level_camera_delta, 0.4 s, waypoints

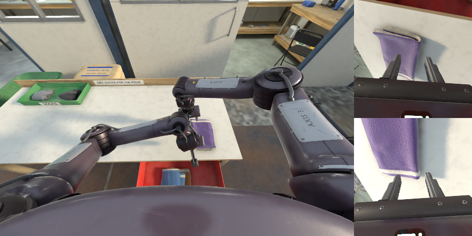R 88 591 405, 25 95 17, -97 25 -1, 48. L 90 591 253, 25 91 34, -96 27 -1, 48. Base. Head 0 54. Camera 1506, 0 82 58, 100 0 0

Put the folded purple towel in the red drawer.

R499498498500500500500 L499499498500500500500 B521482500
